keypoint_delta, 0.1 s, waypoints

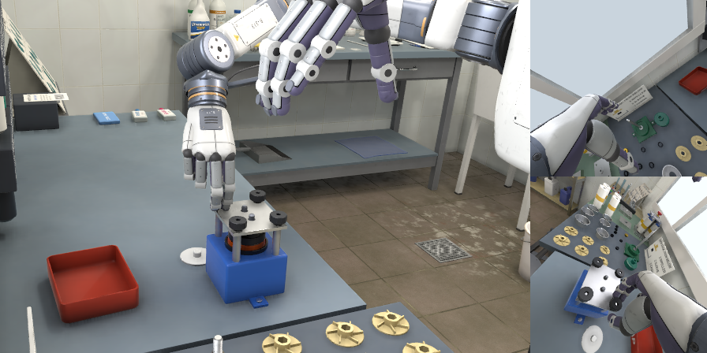R -49 367 801, 1 100 1, 18 1 -98, 29, tips 15 25 124, 23 69 126, 6 69 126, -10 40 66, -21 39 60. L 64 114 477, 0 100 0, 92 0 39, 96, tips 15 12 123, 21 -106 124, 4 -106 125, -13 -107 122, -28 -104 102. Base. Camera 505, 2 38 92, 100 -6 0

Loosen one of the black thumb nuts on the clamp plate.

R503498501499501502495500493t500500500i500500500m500500500r500500500l499501499 L499500499 B500500500
